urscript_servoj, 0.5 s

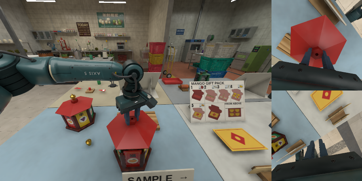R joints 28 131 -18 119 -51 86 34, 270 -422 317, 0 0 -100, -39 -92 0, 16. L joints 112 14 -97 98 -70 87 -68, 395 -3 236, 0 2 -100, -49 87 1, 34. Torso joints 374. Base. Camera 119 -4 528, 87 -4 -48, -5 -100 0
servoj([0.4834, 2.2921, -0.3075, 2.0809, -0.8850, 1.5002, 0.5923]) # right
rq_move(218) # right
servoj([1.9502, 0.2520, -1.6933, 1.7184, -1.2146, 1.5139, -1.1954]) # left
rq_move(177) # left
set_torso([0.374])
set_base([0.000, 0.000, 0.0000])

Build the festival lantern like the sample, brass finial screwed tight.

servoj([0.4806, 2.2912, -0.3058, 2.0795, -0.8852, 1.5001, 0.5927]) # right
servoj([1.9259, 0.2537, -1.7117, 1.7330, -1.2456, 1.4860, -1.1858]) # left
rq_move(255) # left
set_base([0.000, 0.000, -0.0003])
